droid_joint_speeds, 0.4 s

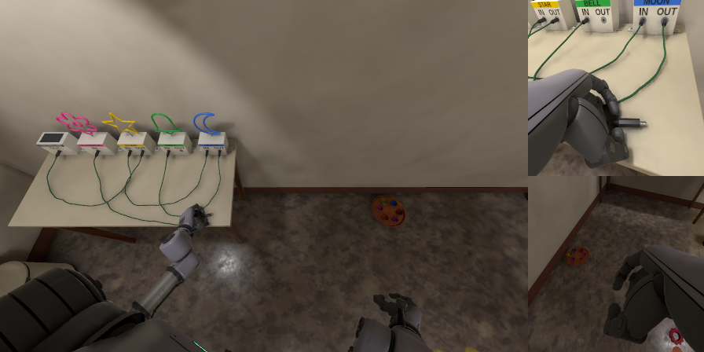R joints -26 6 134 -13 -79 80, 332 -323 139, 31 33 -89, 39 -90 -20, 9, tips 16 30 108, 22 64 109, 5 43 74, -11 40 66, -27 38 59. L joints -39 9 106 -32 -36 104, 278 355 -2, 42 -25 -87, -43 -90 5, 9, tips 16 -29 108, 22 -63 110, 5 -43 74, -11 -40 66, -27 -38 60. Torso joints 540. Base. Head 29 64. Camera 214 30 832, 38 21 -90, 48 -87 0

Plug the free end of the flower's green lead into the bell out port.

[0.00, 0.00, 0.00, 0.00, 0.00, 0.00, 0.90, 0.000, 0.000, 0.000, 0.000, 0.000, 0.000, 0.000, 0.000, 0.000, 0.000, 0.000, 0.000, 0.000, 0.000, 0.000, 0.00, 0.00, 0.00, 0.00, 0.00, 0.00, 0.94, 0.000, -0.008, 0.000, 0.001, 0.011, -0.001, 0.000, 0.000, 0.000, 0.000, 0.000, 0.000, 0.000, 0.000, 0.000, 0.000, 0.000, 0.000, 0.000, 0.00, 0.00]
